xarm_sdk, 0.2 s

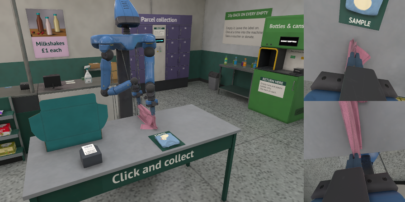R 256 13 144, 12 15 -98, 0 -99 -15, 3. L 547 13 145, 13 5 -99, -1 -100 -5, 4. Base. Camera 1941 -712 830, -84 43 -34, 46 89 -1
right.set_servo_cartesian([256.0, 13.3, 143.6, -171.2, -6.9, -1.3])
right.set_gripper_position(31)
left.set_servo_cartesian([546.6, 12.7, 144.5, -177.1, -7.3, -0.7])
left.set_gripper_position(34)
base.move(0.0, 0.0, 0.0)

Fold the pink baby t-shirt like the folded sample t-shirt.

right.set_servo_cartesian([255.1, 31.2, 148.3, -170.7, -7.4, -1.3])
right.set_gripper_position(0)
left.set_servo_cartesian([546.7, 30.7, 148.2, -177.0, -7.8, -0.7])
left.set_gripper_position(0)
base.move(0.1, 0.1, 0.0)
